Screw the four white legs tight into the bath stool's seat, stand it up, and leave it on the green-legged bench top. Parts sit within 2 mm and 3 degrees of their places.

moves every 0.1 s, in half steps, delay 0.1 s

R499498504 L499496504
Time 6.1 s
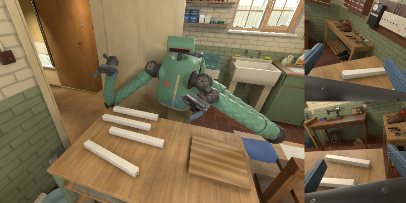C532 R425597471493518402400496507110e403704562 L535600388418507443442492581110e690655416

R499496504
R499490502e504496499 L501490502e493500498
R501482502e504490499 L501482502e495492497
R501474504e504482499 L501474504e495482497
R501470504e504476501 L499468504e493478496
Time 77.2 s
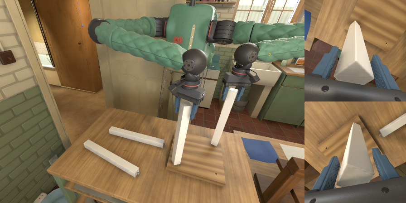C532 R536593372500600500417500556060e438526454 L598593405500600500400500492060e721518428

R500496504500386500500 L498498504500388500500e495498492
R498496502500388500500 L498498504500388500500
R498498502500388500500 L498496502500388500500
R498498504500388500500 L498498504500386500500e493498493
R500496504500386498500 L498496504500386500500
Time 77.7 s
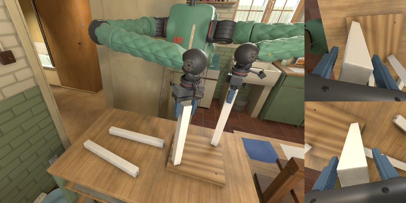C532 R536593372500600500405500469060e438527453 L598593405500600500444500417060e720519428

R500496504500388498500 L498496504500388500500
R498498504500388500500 L498498504500388500500e493498493
R498498504498386500500 L498498504500386500500
R498496502500388500500 L498496504500388500500
R498496504500386500500e513504493 L500496504500386500500e495500494
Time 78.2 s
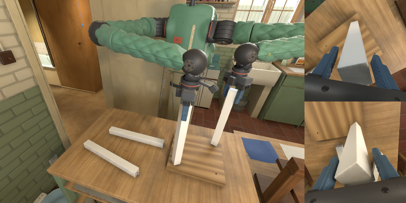C532 R536593373500600500486500401060e438528453 L598593405500600500550500414060e720518428

R498496504500386500500 L500496502500386500500
R498496504500388500500 L498496502500388500500
R498498504500388500500 L498498504500388500500e493498493
R498496502500388500500 L498496504500388500500
R498496502500388500500 L498496504500388500500
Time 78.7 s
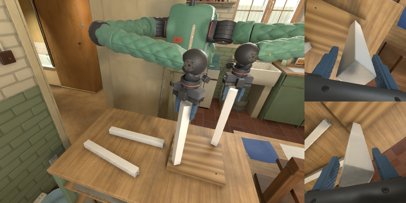C532 R536593373500600500577501436060e438528453 L598593405500600500600500498060e720519428

R498498504500396500500 L498498504500396500500e495500494
R500498504500406500460 L498498504500404500460
R498496504500434500460 L498496504500434500460
R498496504500466500460 L498496504500466500460
R498496504500490500463 L498496504500490500460
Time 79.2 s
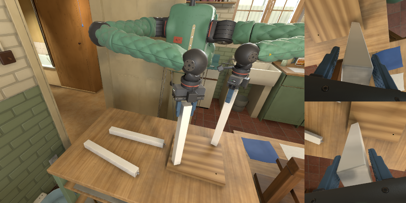C532 R536593372499600500599500517037e438529453 L598593405500600501567500574045e721519428

R498496504500502500500 L498496504500502500490
R498496504500526500500 L498498502500528500490
R498496504500562500500 L498498502500562500490e493496493
R498498504500590500500 L498498504498590500500
R498498502500606500500 L498498504498606500500
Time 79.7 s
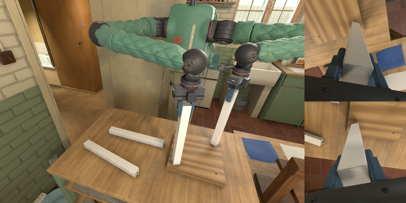C532 R536593373500600500600500501036e438529453 L598593405500600501578500563036e721519428

R498498502500610500500e511500489 L498498502500610500500e493498493
R498498504500612500500 L498498502500612500500
R498498504500612500500 L498498504498612500500
R498498504500612500500 L498498504498610500500e495498494
R498498502500612500500 L498498502500612500500
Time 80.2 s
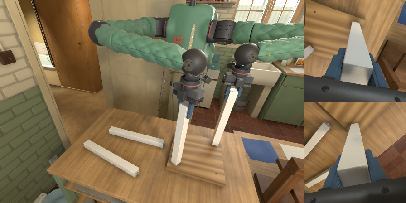C532 R536593373500600500556500417036e438528454 L598593406500600501595500469036e720519428

R498498504500612500500 L498498502500614500500
R498498504500612500500 L498498502500612500500e495498494
R498498504500612500500 L498498504500612502500
R498498502500612500500 L498498504498612502500
R498498502500614500500 L498498504500614502500e498498496
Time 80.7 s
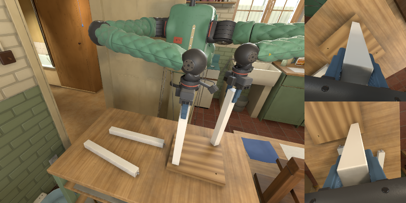C532 R536593373501600500460500408036e438528454 L598593405501600500525500403036e720518428

R498498504500614500500 L496498502500614500500
R498498504500614500500 L496498502500614500500
R498498502500614500500 L498498504500614502500e496502498
R498498502500614500500e515502490 L498498504500614502500
R498498504500614500500 L498498504500612502500
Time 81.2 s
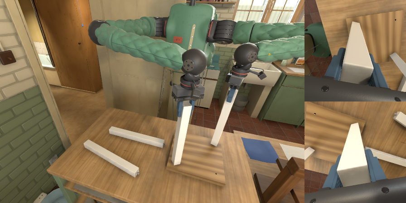C532 R536593372500600500401500486036e438528454 L598593405501600500431500428036e720518428

R498498504500614500500 L496498502500614500500
R498498504500612500500 L498498502500612500500
R498498502500610500500e513500493 L498498502500610500500
R498498502500606500500 L498498504500606502500e496500498
R500498504500598500500 L498498504500598500500
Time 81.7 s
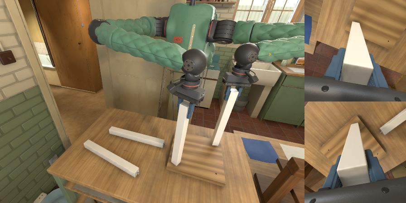C532 R536593372500600500428500570036e438526453 L598593405500600500401500510036e721519428

R498498504500564500500 L498498504500564500500
hold
R498498502500506500500 L498498502500506500500
hold
R498498504
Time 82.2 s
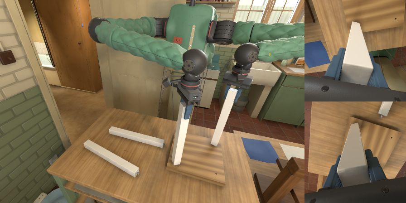C532 R536593372500600500479500598036e438525453 L598593405500600500423500564036e721518428

R498498504500498500524 L498498504500498500524
R498498504500492500500 L498498504500492500500
R498498504500484500500 L498498504500484500500
R498496504500460500500 L498496504500460500500
R498494504500434500500 L498496504500434500500e497496494
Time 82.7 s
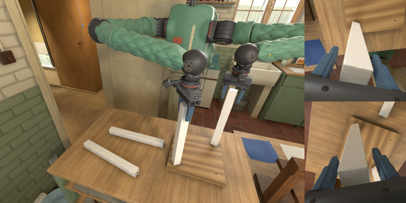C532 R536594372500600500471500596060e438525453 L598594405500600500418500557060e721518428

R500496504500410500500 L498496504500410500500
R500496504500396500500 L498496504500396500500
R498498504500390500500 L498498504500390500500e493498493
R498496504500386498500 L498496504500386500500
R498498504500390498500 L498496502500388500500
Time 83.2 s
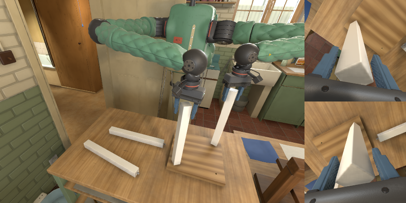C532 R536593372500600500408500539060e438526453 L598594405500600500403500474060e721518428

R498496504498390500500 L498496504500390500500e493498493
R500496504498388500500 L500498504500388500500
R500496504500388500500 L498496504500388500500
R498498504500388500500 L500498504500388500500e491498493
R498496502500388500500 L498496502500390500500
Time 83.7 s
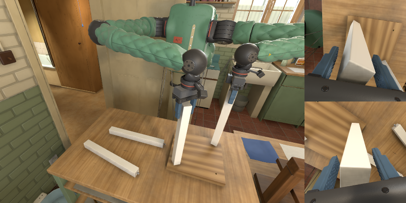C532 R536593373500600500418500443060e438527453 L598593406500600500471500404060e721519429

R498496502500388500500 L498496502500388500500
R498498502500388500500 L498498504500388500500e493498493
R498498504500390500500 L498498504500388500500
R498496504500388500500 L498496504500388500500
R498496504500386500500 L498496504502386500500e495500492
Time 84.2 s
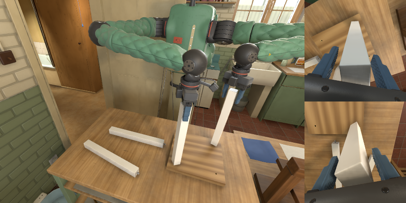C532 R536593372500600500504500400060e438528453 L598593405500600500566500424060e720518428

R498498504500386500500 L500496504500388500500
R500498504500390500500 L498496504500390500500
R500498504500386500500 L498498504500386500500e491500493
R498496502500386500500 L498498502500386500500
R498496504500388500500 L498496502500388500500
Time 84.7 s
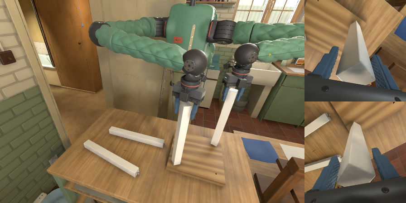C532 R536594372500600500588500452060e438529453 L598593405500600500599500516060e720519428

R498496504500400500500 L498496504500400500500e495498494
R498496504500416500460 L498496504500416500460
R498496504500446500460 L498496504500446500460
R498496504500478500460 L498498504500476500460
R500498504500496500460 L498498504500496500460
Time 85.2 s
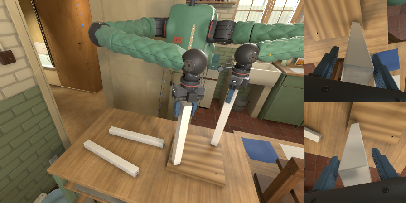C532 R536593373500600500598500521048e438529454 L598593405500600501564500577047e721519428

R500498502500508500463 L498498504500510500463
R498498502500540500500e513500493 L498498502500542500500
R498498502500574500500 L498498502500574500500
R498498502500600500500 L498498502500598500500e493496493
R498498502500608500500 L498498504498606500500
